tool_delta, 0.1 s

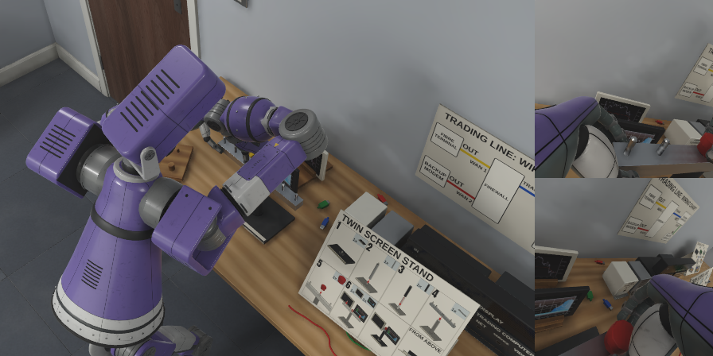R 16 1302 1131, 0 100 0, 99 0 -16, 42, tips 15 19 124, 23 75 125, 6 75 125, -10 40 64. L -87 1337 1237, 58 58 -58, -71 0 -71, 28, tips 15 -25 124, 20 -68 125, 5 -68 125, -12 -63 121. Base. Camera 2320, 2 77 64, 100 -3 0

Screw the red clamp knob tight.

R499500500500500445501t499499500i500500500m500500500r500500502 L501500500500500500486t500491498i501505499m500505498r500500500
